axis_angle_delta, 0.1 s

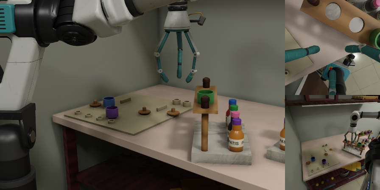R 261 -447 208, -1 0 -100, -100 9 1, 61, tips 0 -37 199, 32 18 199, -32 19 200. Base. Camera -901 -482 467, 96 12 -26, 12 -99 -3

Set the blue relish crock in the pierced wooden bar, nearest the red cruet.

position: 5.5 4.9 -1.8; rotation: 0.09 -0.07 0.99 5.5; gripper: 6.2; thumb: 0.0 0.0 0.0; index: 0.1 0.0 0.0; middle: 0.0 0.0 0.0
base: 0.0 0.0 0.0
